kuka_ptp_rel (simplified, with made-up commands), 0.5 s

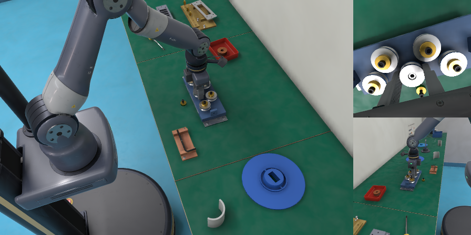R joints -15 47 87 0 47 -165, 513 123 42, 0 0 -100, -1 -100 0, 38. Torso joints 472. Base. Camera 290 -576 844, 11 60 -79, 95 -30 -10

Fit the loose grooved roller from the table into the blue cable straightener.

PTP_REL {A1 0.05, A2 0.43, A3 0.03, A4 -0.07, A5 -0.39, A6 0.00}
GRIP(53.7)
